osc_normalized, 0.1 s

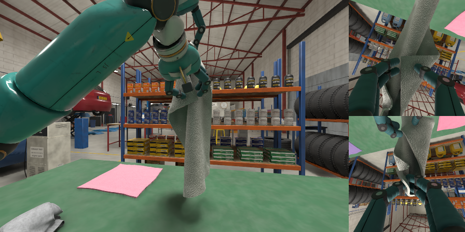R 610 20 1318, 71 -26 -66, 30 95 -5, 0, tips 0 -6 146, 12 6 147, -12 5 148. L 582 25 1173, 90 -19 -39, 7 95 -30, 30, tips 0 24 145, 12 -23 147, -12 -23 147. Base. Head 9 0. Camera 197 13 1106, 99 15 0, 15 -99 0

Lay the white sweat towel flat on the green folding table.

[0.000, 0.000, 0.000, 0.000, 0.000, 0.000, 1.00, 0.000, 0.000, 0.000, 0.000, 0.000, 0.000, 0.000, 0.000, 0.000, 0.023, 0.002, -0.003, 0.000, 0.000, 0.000, 0.52, 0.000, 0.000, 0.000, 0.000, 0.000, 0.000, 0.000, 0.000, 0.000, 0.000, 0.000, 0.000, 0.000, 0.000]
